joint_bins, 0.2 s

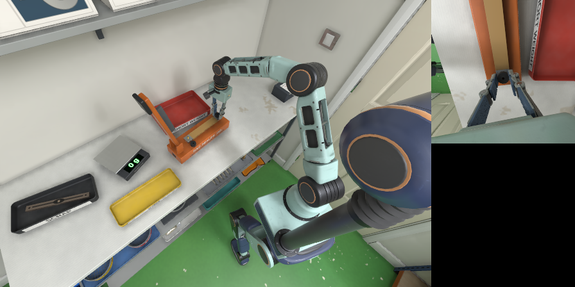R joints -1 40 25 80 -18 63 84, 580 163 109, 0 0 -100, 82 57 0, 29. Torso joints 329. Base. Camera -80 453 873, 52 -23 -82, -32 -94 6

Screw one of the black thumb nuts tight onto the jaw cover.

115 125 107 128 143 126 202 46 128 128 128 128
